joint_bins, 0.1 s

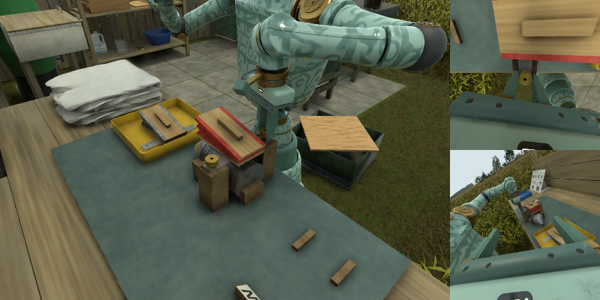R joints 55 36 -22 124 -96 77 -32, 401 -58 1237, 5 98 -21, 99 -8 -13, 110. L joints 52 90 -40 119 -126 116 -9, 356 439 1037, 0 0 -100, 0 -100 0, 27. Torso joints 340. Base. Camera 683 891 1397, -35 -71 -61, -90 44 0

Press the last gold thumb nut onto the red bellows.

128 128 128 128 128 128 128 255 127 128 129 129 128 128 84 38 128 128 128 128
